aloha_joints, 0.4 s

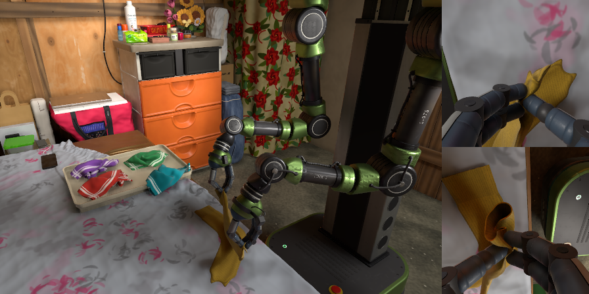R joints 19 -19 118 28 -66 164, 394 -236 577, 0 30 -96, -100 0 0, 0, tips 0 -16 143, 12 -3 144, -12 -4 143. L joints -29 1 101 -16 -64 -163, 493 38 575, 2 9 -100, 98 -22 0, 0, tips 0 16 143, 12 4 144, -12 3 143. Torso joints 398. Base. Camera 919 585 1192, -48 -77 -41, -85 53 0
[-0.504, 0.017, 1.757, -0.276, -1.124, -2.851, 0.00, 0.000, 0.016, 0.143, 0.012, 0.004, 0.144, -0.012, 0.003, 0.143, 0.325, -0.336, 2.066, 0.481, -1.146, 2.855, 0.00, 0.000, -0.016, 0.143, 0.012, -0.003, 0.144, -0.012, -0.004, 0.143, 0.398, 0.000, 0.000, 0.000]

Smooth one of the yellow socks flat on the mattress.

[-0.498, 0.073, 1.624, -0.284, -1.044, -2.833, 0.00, 0.000, -0.006, 0.132, 0.012, 0.020, 0.134, -0.012, 0.018, 0.135, 0.346, -0.278, 1.947, 0.518, -1.094, 2.836, 0.00, 0.000, 0.004, 0.132, 0.012, -0.018, 0.135, -0.012, -0.018, 0.135, 0.398, 0.000, 0.000, 0.000]
